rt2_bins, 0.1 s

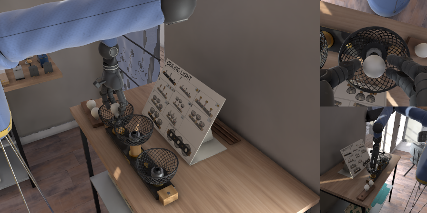R 562 -55 157, 0 0 -100, -17 99 0, 51, tips 0 -37 177, 15 36 178, -15 36 178. Base. Camera 179 -1085 877, 42 72 -55, 86 -51 -2

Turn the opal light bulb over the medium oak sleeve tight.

0 128 128 128 128 128 164 170 128 128 128 128 128 128 128 128 128 128 128 128
